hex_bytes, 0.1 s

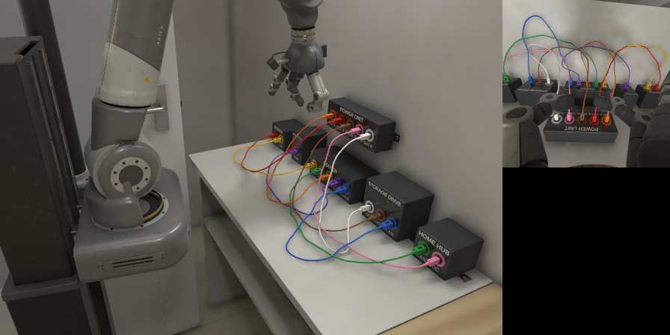R 142 358 1014, 9 99 7, -44 -2 90, 31, tips 0 -32 156, 30 125 157, 0 23 160, -30 123 159. Camera 648, 0 47 88, 100 0 0

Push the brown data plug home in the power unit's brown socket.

79F7FB8337F37EA7F3D9E8008247FF8008008008007E3800800800800
